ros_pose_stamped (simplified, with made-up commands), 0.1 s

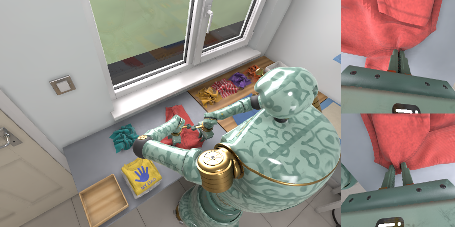R 331 -51 17, 2 8 -100, 99 -15 0, 17. L 397 118 27, -1 1 -100, -92 39 1, 3. Base. Camera -31 490 1049, 49 -37 -79, -55 -83 5
right_pose: {position: {x: 0.3312, y: -0.0508, z: 0.0166}, orientation: {x: -0.759, y: -0.650, z: -0.033, w: 0.026}}
right_gripper: {position: 0.0172}
left_pose: {position: {x: 0.3975, y: 0.1181, z: 0.0269}, orientation: {x: 0.550, y: -0.835, z: -0.006, w: 0.001}}
left_gripper: {position: 0.0035}
base: {forward: 0.0000, left: 0.0000, turn_left: 0.000}

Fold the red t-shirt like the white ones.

right_pose: {position: {x: 0.3337, y: -0.0515, z: 0.0142}, orientation: {x: -0.759, y: -0.649, z: -0.033, w: 0.027}}
right_gripper: {position: 0.0122}
left_pose: {position: {x: 0.3978, y: 0.1182, z: 0.0267}, orientation: {x: 0.551, y: -0.835, z: -0.006, w: 0.001}}
left_gripper: {position: 0.0000}
base: {forward: 0.0002, left: 0.0000, turn_left: 0.000}
